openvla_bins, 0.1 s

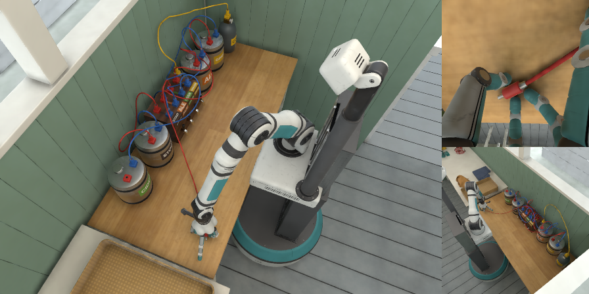R -67 377 1383, 1 60 80, 99 -12 7, 29, tips 0 -23 147, 113 -37 129, 13 18 146, -13 19 147, -113 -37 129. Base. Camera 1395, 0 -51 -86

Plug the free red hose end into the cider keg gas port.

128 128 128 128 128 128 47 128 129 128 128 128 128 128 128 128 128 127 128 128 128 128 128 128 128
